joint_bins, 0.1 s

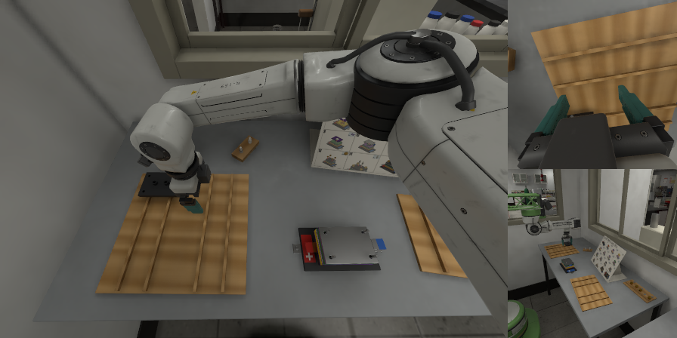R joints 0 89 -106 85 -89 74 -7, 702 351 89, -1 -1 -100, -100 -3 1, 94. Torso joints 472. Base. Camera 511 197 528, 52 2 -85, 3 -100 0

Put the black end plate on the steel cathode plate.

115 125 129 107 130 129 120 255 128 128 128 128
